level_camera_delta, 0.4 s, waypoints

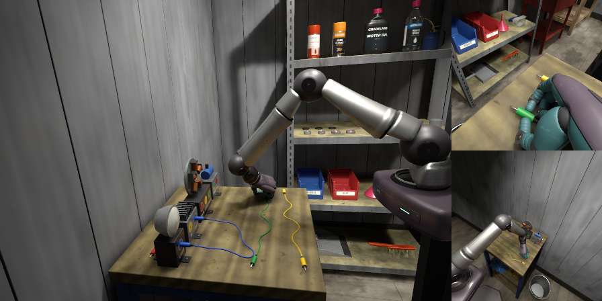R 122 502 1021, -6 89 45, 99 0 13, 2, tips 18 33 106, 18 58 108, 7 43 74, -10 40 66, -21 39 59. Base. Camera 498, -2 29 96, 100 7 0

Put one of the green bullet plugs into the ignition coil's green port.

R500469512500489500498t502516492i504484491m500500495r500500495l501500497 B500500500
